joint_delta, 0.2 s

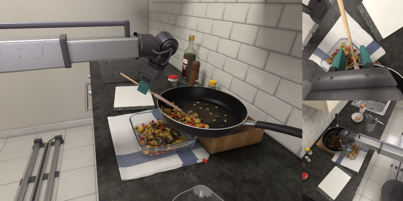R joints -3 181 179 16 -108 43, 750 91 169, -32 24 -91, 60 80 0, 40. Torso joints 776. Camera 570 -540 458, 27 84 -47, 95 -30 1

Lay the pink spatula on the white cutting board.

R498500500500500502460
